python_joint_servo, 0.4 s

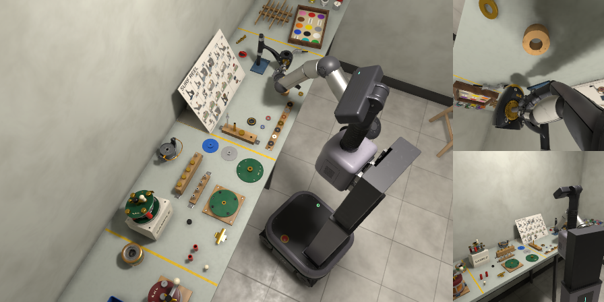R joints 124 7 8 93 -119 -53 -3, 605 -300 115, 42 -90 10, 49 13 -86, 2, tips 12 32 105, 20 45 105, 5 47 106, -9 36 47. Torso joints 699. Base. Camera -141 798 1515, 36 -34 -87, -68 -73 0
arm.servo_j([2.156, 0.120, 0.144, 1.625, -2.078, -0.928, -0.046])
arm.gripper.move(0.002)
arm.move_thumb(0.012, 0.032, 0.105)
arm.move_index(0.020, 0.045, 0.105)
arm.move_middle(0.005, 0.047, 0.106)
arm.move_ring(-0.009, 0.036, 0.047)
torso.move(0.699)
base.move(0.000, 0.000, 0.000)

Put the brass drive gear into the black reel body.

arm.servo_j([2.146, 0.145, 0.114, 1.594, -2.109, -0.890, -0.049])
arm.gripper.move(0.000)
arm.move_thumb(0.012, 0.041, 0.102)
arm.move_index(0.019, 0.043, 0.104)
arm.move_middle(0.005, 0.041, 0.103)
